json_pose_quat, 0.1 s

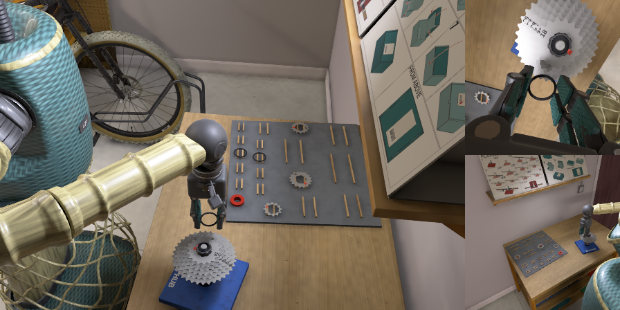R 611 -280 187, 0 1 -100, -99 -12 0, 38. Camera 766 -997 1044, -10 73 -67, 99 15 1
{"arm": {"position": [0.611, -0.280, 0.187], "rotation": [0.006, -0.750, 0.662, 0.003], "gripper": 0.038}}

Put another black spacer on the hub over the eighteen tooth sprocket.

{"arm": {"position": [0.611, -0.325, 0.181], "rotation": [0.002, -0.749, 0.662, 0.001], "gripper": 0.029}}
